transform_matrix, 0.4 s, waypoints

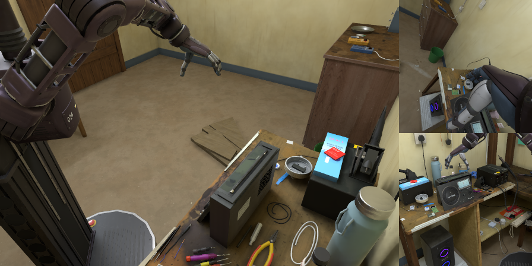R 515 41 1102, 2 0 -100, 100 -3 2, 81, tips 13 -16 100, 18 90 104, 3 92 104, -11 92 101, -24 88 85. Camera 407 -686 1422, 10 79 -60, 99 -16 -4
matrix: 0.034 0.999 0.024 0.515 0.999 -0.034 -0.002 0.041 -0.001 0.024 -1.000 1.102; gripper: 0.081; thumb: 0.013 -0.016 0.100; index: 0.018 0.090 0.104; middle: 0.003 0.092 0.104; ring: -0.011 0.092 0.101; little: -0.024 0.088 0.085

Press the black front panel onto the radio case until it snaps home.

matrix: 0.073 0.996 0.046 0.585 0.997 -0.073 -0.007 -0.015 -0.003 0.047 -0.999 1.060; thumb: 0.012 -0.008 0.104; index: 0.018 0.087 0.105; middle: 0.003 0.089 0.105; ring: -0.011 0.091 0.102
